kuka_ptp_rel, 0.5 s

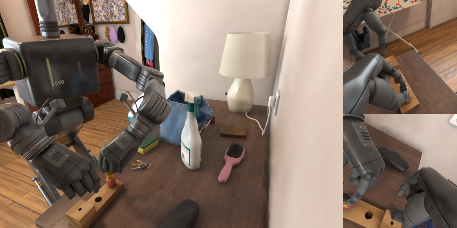R joints 89 62 -91 106 -105 46 -140, 526 -223 117, -6 25 -97, 97 23 0, 15, tips 15 26 124, 15 68 126, 6 43 74, -10 40 66, -21 39 60. L joints 78 -1 -73 50 108 -75 -33, 479 -133 94, -44 -5 -90, -9 100 -2, 7, tips 17 -31 124, 18 -59 126, 6 -45 62, -10 -42 56, -22 -41 51. Torso joints 237. Base. Camera 925 -401 472, -56 72 -40, 79 61 -2

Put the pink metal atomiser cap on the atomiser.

R: GRIP(15.7)
L: PTP_REL {A1 -0.02, A2 0.09, A3 0.02, A4 0.16, A5 -0.02, A6 0.00, A7 0.07}
L: GRIP(14.7)
L: SET_thumb({thumb_x -1.5, thumb_y 3.5, thumb_z 0.0})
L: SET_index({index_x -1.4, index_y -7.4, index_z 0.0})
L: SET_middle({middle_x 0.0, middle_y 1.9, middle_z 10.0})
L: SET_ring({ring_x 0.5, ring_y 1.8, ring_z 5.7})
L: SET_little({little_x 0.3, little_y 2.0, little_z 5.2})
